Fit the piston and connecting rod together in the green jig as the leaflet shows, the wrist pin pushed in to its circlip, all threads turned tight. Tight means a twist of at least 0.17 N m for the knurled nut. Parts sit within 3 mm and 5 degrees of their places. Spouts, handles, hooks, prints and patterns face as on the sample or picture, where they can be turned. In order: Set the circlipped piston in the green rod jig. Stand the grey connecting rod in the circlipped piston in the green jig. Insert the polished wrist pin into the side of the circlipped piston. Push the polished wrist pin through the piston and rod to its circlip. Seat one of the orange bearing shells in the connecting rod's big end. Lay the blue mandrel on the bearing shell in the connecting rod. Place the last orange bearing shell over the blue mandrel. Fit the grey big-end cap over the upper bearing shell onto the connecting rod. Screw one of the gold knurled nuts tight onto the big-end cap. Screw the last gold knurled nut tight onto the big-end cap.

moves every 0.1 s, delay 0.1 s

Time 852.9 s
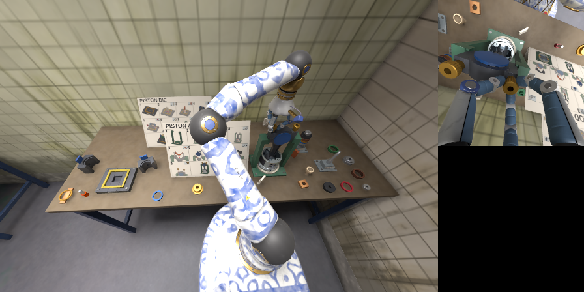C551 R556608369502600502406501533021t500480645i516509645m484508645e491566322

R499498499500554501500e501498499
R499498499500554500500e501499500
R500498499501554500500e500499499
R499498499501554500500e500499500
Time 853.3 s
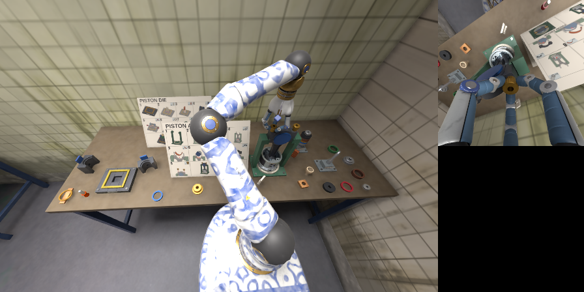C551 R556609369502600501457500590021t500481645i516509645m484509645e491566322

R499498499501554501500i484490490m516492491e501499500
R499498499501554501500e501499500
R499498499501550501500e500501501
R499498499501532500500
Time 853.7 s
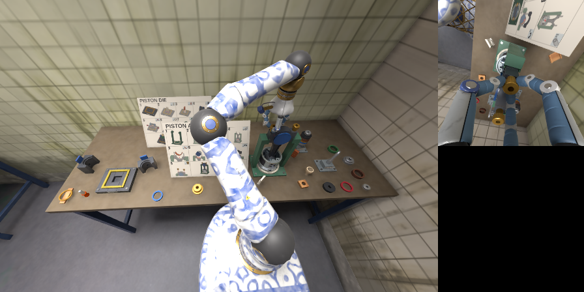C551 R556609369501600501533499595021t500481645i516510645m484509645e491566322

R499498499500512500500
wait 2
Rt500509496i487492493m512493493
Rt500503499i496497498m504498498
Rt500499500i501500500m499500500
Rt500499500i501500500m499501500
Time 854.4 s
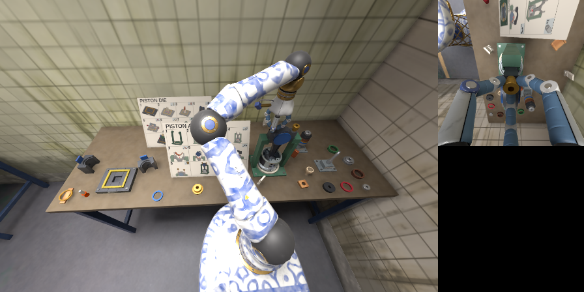C551 R556609369501600501543499590023t500481645i516510646m483509645e491567323

Rt500498500i501500500m499501500
hold
R500500500500497500500t500498500i501501500m500500499
R500500500500478500500t500495500i505503500m496502500
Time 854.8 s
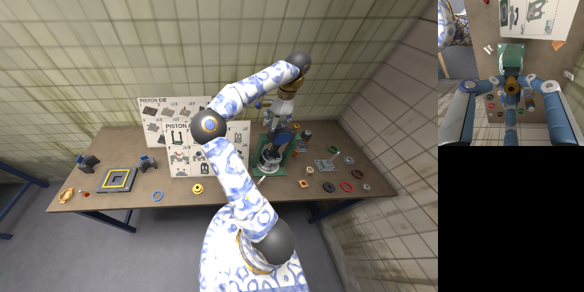C551 R556608369501600501542499591027t500478645i518511646m481511646e491567323

R500500500500458500500t500494500i506503500m494503500
R500500499499448500500t500495501m495503501
R501500499499446499500t500497501i504501501
R500499500499446499500
